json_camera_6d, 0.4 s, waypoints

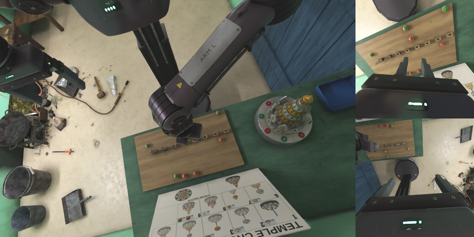R -291 -65 427, 19 31 93, -95 28 10, 110. L 39 65 649, 19 30 94, 96 13 -24, 35. Base. Camera 778, -19 -31 -93
{"right": {"position": [-0.291, -0.065, 0.427], "rotation": [0.235, 0.908, -0.348, -0.954, 0.285, 0.099], "gripper": 0.110}, "left": {"position": [0.039, 0.065, 0.649], "rotation": [0.192, -0.947, 0.259, 0.962, 0.129, -0.241], "gripper": 0.035}, "base": [0.000, 0.000, 0.000]}

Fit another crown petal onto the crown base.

{"right": {"position": [-0.292, -0.065, 0.428], "rotation": [0.235, 0.908, -0.348, -0.953, 0.285, 0.100], "gripper": 0.110}, "left": {"position": [-0.069, 0.116, 0.720], "rotation": [-0.188, -0.865, 0.465, 0.958, -0.266, -0.107], "gripper": 0.035}, "base": [0.000, 0.000, 0.000]}
